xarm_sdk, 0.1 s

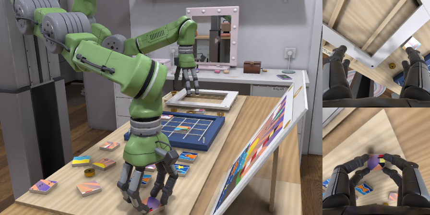R 606 -465 31, 1 0 -100, -51 -86 0, 30, tips 18 -23 146, 18 23 146, -18 23 146, -18 -24 146. L 453 276 86, 0 0 -100, 64 -77 0, 126, tips 18 74 147, 18 -74 147, -18 -74 147, -18 74 147. Base. Camera 847 -983 400, -36 89 -29, 93 37 -3
right.set_servo_cartesian([605.7, -465.3, 31.5, -179.9, -0.4, -30.9])
right.set_gripper_position(200)
right.move_thumb(18.4, -22.6, 145.8)
right.move_index(18.4, 23.0, 145.8)
right.move_middle(-18.4, 23.3, 145.9)
right.move_ring(-18.4, -23.8, 146.0)
left.set_servo_cartesian([453.1, 276.4, 85.5, 179.9, 0.1, 39.6])
left.set_gripper_position(850)
left.move_thumb(18.4, 74.0, 146.6)
left.move_index(18.4, -74.0, 146.6)
left.move_middle(-18.4, -74.0, 146.6)
left.move_ring(-18.4, 74.1, 146.5)
base.move(0.0, 0.0, 0.0)

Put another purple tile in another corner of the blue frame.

right.set_servo_cartesian([605.6, -464.7, 30.8, -179.9, -0.3, -30.8])
right.set_gripper_position(90)
right.move_thumb(18.4, -17.0, 144.5)
right.move_index(18.4, 12.9, 143.3)
right.move_middle(-18.4, 13.2, 143.3)
right.move_ring(-18.4, -11.9, 143.5)
left.set_servo_cartesian([453.6, 275.9, 85.4, 179.9, 0.2, 39.6])
base.move(-0.2, 0.0, 0.0)
